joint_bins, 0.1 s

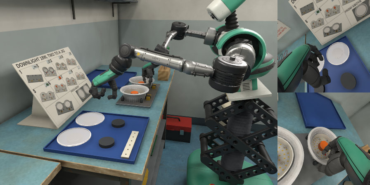R joints 115 6 -105 94 72 -100 131, 509 27 844, 0 0 -100, 71 -71 0, 18, tips 15 23 124, 15 70 126, 6 44 75, -10 40 66, -21 39 59. L joints 82 78 -60 91 72 -65 24, 591 469 904, -1 0 -100, -98 -18 1, 14, tips 17 -26 106, 18 -68 108, 6 -44 74, -10 -40 66, -21 -39 59. Torso joints 160. Base. Camera 279 1168 1229, 22 -91 -36, -97 -24 0

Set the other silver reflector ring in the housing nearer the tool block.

128 128 128 128 128 128 128 48 128 128 128 128 128 128 128 128 128 128 128 128 128 128 128 128 128 128 128 128 128 128 39 128 128 128 128 128 128 128 128 128 128 128 128 128 128 128 128 128 128 128
